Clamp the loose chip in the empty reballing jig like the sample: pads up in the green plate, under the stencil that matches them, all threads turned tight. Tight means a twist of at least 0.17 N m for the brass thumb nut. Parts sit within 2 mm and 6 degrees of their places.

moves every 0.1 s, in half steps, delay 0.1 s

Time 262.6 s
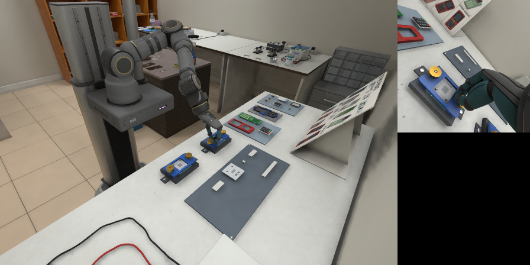C536 R518618404501600500577499437002t517531603i519540604m504550607e475543487

Rt498509497m500489496
Rt500503499i500499500m500496499
Rt500499500i500501500m500501500
Rt500499500i500502500m500501499
Rt499498500i500502500m500501499
Rt499497500i500503500m500501499
Rt498493500i500508500m499506499
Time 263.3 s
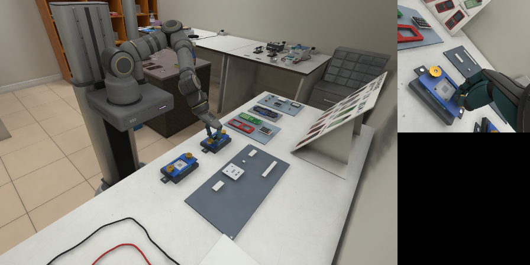C536 R518618404501600500577499437005t517530603i520542604m505553607e475543487

Rt497485501i500513501m500511499
Rt496480500i501518501m500512498
Rt497488501i500514501m501507499
Rt498497501m501502500
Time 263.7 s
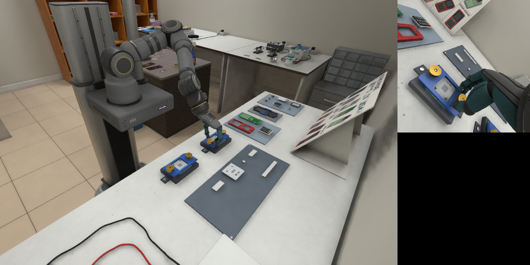C536 R518618403501600500577499437030t515516604i520555605m504563606e475543487

Rt499503500i500504500m501499500
R498500498
R491500494t500502500
R484500489500494502500
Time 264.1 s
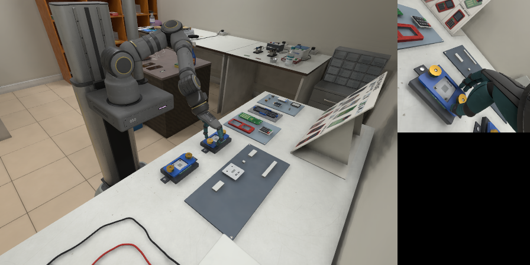C536 R518618403501600500577499437038t513514604i520564605m505564605e475543487

R486500489500462502500
R493500495500426502500
R498500498500398500500e542512424
R500498498500394498500
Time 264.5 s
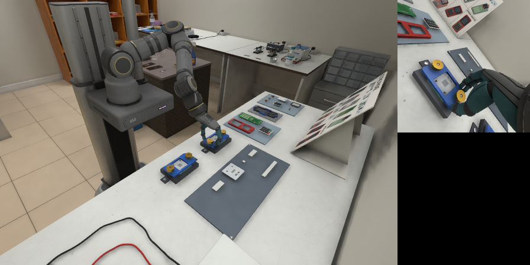C536 R515618402499600500588501453038t513514604i520564605m505564605e477543483

R499498496502424498500
R498498498502460498500
hold
hold
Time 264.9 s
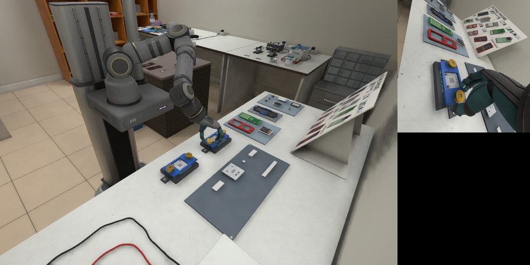C536 R516618402500600500600500501038t513514604i520564605m505564605e483545472

hold
R498498498
R499498496t500503500i500498500m500498500
Rt500505500i500495500m500495500
hold
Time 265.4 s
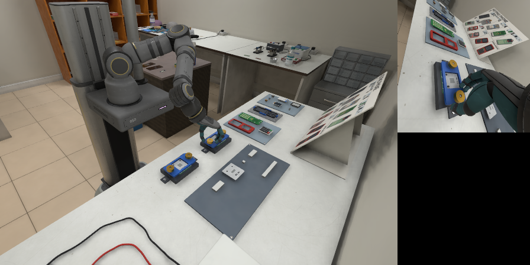C536 R516618402500600500600500501033t513517604i520562605m505562605e483545471

Rt500504500i500495500m500495500
Rt500504500i500496500m500495500
Rt500504500i500496500m500495500
Rt500504500i500495500m500495500
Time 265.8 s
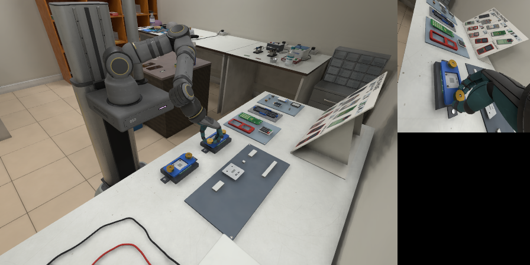C536 R516618402500600500600500501024t513521605i520557605m505557605e483545471

Rt500504500i500495500m500495500
Rt500499500i500495500m500501500
Rt500504499i500499499m500498499
Rt501512497i499496499m500495498
Rt501516495i499494498m499492497
R498500500500502500500t501512497i499495499m499494498
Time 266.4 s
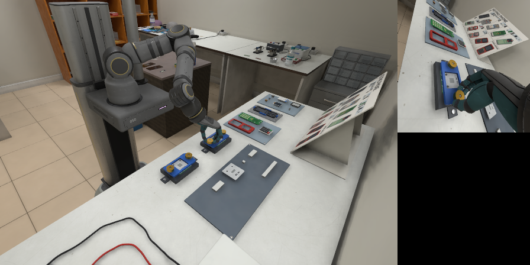C536 R516618402500600500600500501018t513524604i520553605m505554605e483545471

R498500498500514500500t500512497i499494498m500493498
R500500498500526500500e493504525
R500500498500538500500t501513496m500492497
R498500498500544500500
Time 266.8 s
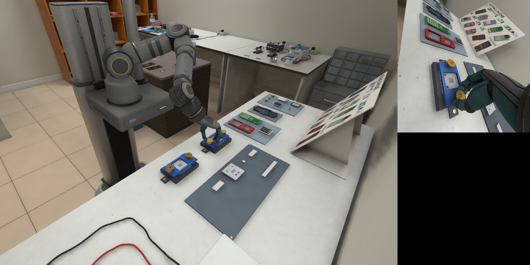C536 R516618402500600500599500488017t512524604i520552605m506554605e482545475

R498500498500546500500t503515496i499494498
R498498498500544500500t504516495i498493498m499490496
R498498498500530500500t505517495
Rt507517495
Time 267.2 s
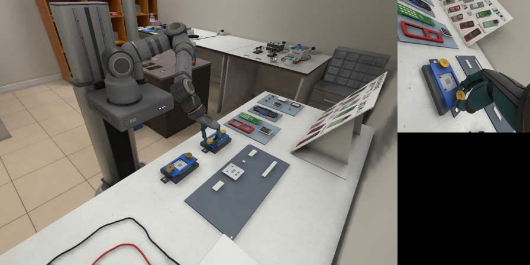C536 R516618402500600500594500466016t509525604i521552605m505554605e480544480

Ri498492498
Ri498492497
hold
R499500496500502500500t509516495
R499500496500512500500
R499498496500524500500
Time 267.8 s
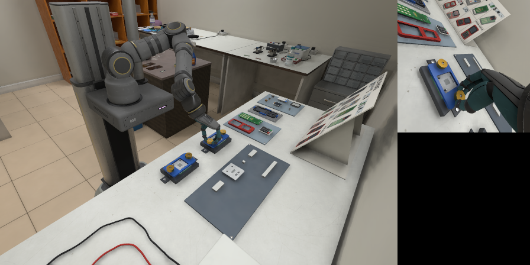C536 R516618402500600501592500462016t509525604i521553605m505554605e479543481

R499498496500534500500
R500498500500536500500t509517495i498490497
R500500500500536500500e485502528
R500500500500534500500
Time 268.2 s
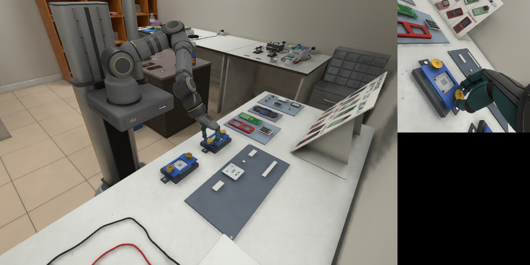C536 R515618402500600500583500445016t510525604i521553605m505552605e476543485

R500500500500524500500
Rt511517494i497490497
hold
hold
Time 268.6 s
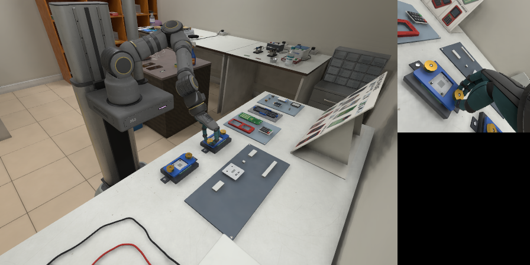C536 R515618401501600500575500434015t510525604i521553605m505552605e475543487

R502500502500510500500t512518494i497488496
R502500502500518500500t512520493m500492497
R504500503500526500500
R504500503500528500500t513520492i498487495
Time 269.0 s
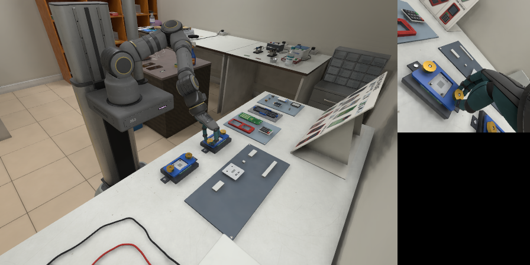C536 R515618401501600500572500431015t509525604i520554605m505552605e475543488

R504498503500530500500
R503498505502528500500
R507498505502518500500
hold
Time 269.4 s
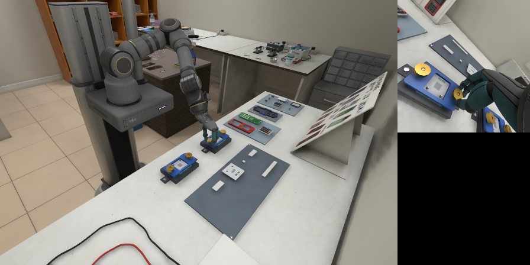C536 R515618401500600500559499419013t510526604i520554605m505548604e473542489

R507500505500502500500
Ri497486495m500497498
hold
R500500500500500500500
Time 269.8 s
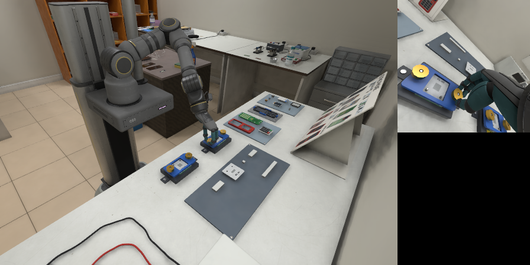C536 R514618401500600499556499417012t509526603i519554605m505549604e473541489

hold
hold
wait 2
R500500498500500500500
Rt512518493m500499500
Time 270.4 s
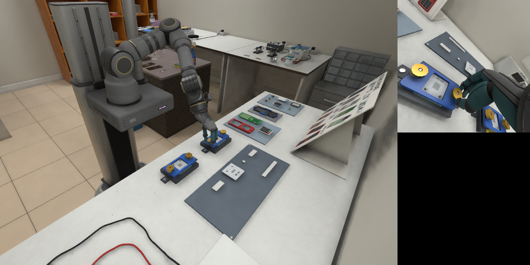C536 R514618401500600499555499417011t511527603i519554605m505547603e473541489

hold
Rt511517494m500498499
hold
Rt506510498i499492498m500499500
Rt500501500i500499500m500501501
Rt500499500i500501500m500503501
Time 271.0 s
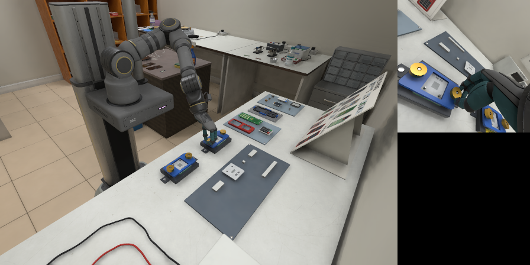C536 R514618400500600498555499417011t513526604i519554605m505545602e473542489

Rt500499499i500501499m500503500
Rt501499499i500502499m500504500
Rt502498499i500503500m500504500
Rt502492501i500508501m500511502
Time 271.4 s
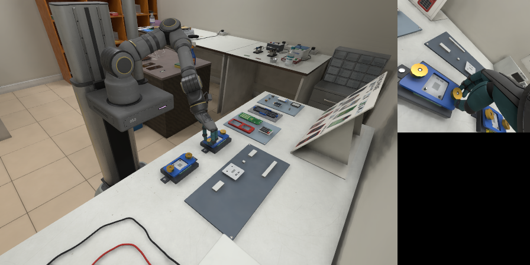C536 R514618401500600499555499417016t511524603i519556605m505549602e473542489

Rt502489501m500513503
Rt501490501i501505500m500511502
Rt500496500
Rm500503500
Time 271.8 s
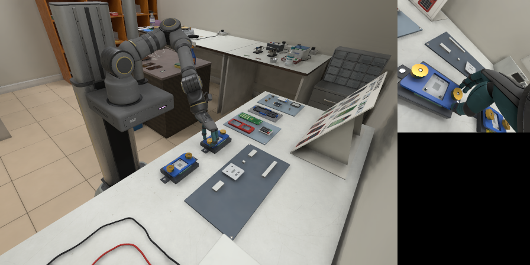C536 R514618401500600499555499417037t513513604i520564605m505562605e473542489

Rt500501500
R502498500502494500500t500497500i500504500m500505500
R505498505502484500500t500493500i500508500m500508500
R507498505504462501500t500496500i500504500m500505500
R503500505502432500500t500493500i500507500m500507500e522506471
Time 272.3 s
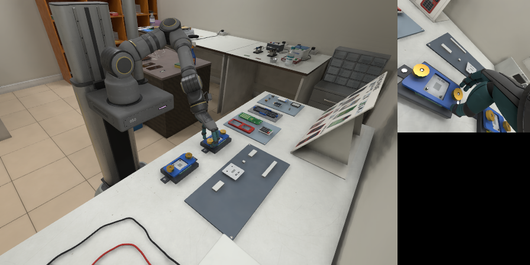C536 R515618401500600499560500420047t513510604i520569605m505569605e473541488

R502500500502406500500t500497500i500503500m500503500
R502498498500390498500t500492500i500508500m500508500
R501498496500402498500t500491500i500508500m500508500
R499498496501438496500t500493500
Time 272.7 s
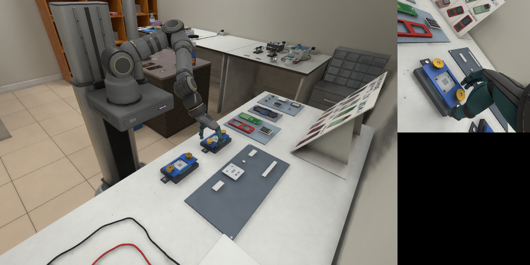C536 R515618402499600500590501456057t513505604i520574605m505574605e478542482

R498498498
Re503504494
hold
hold
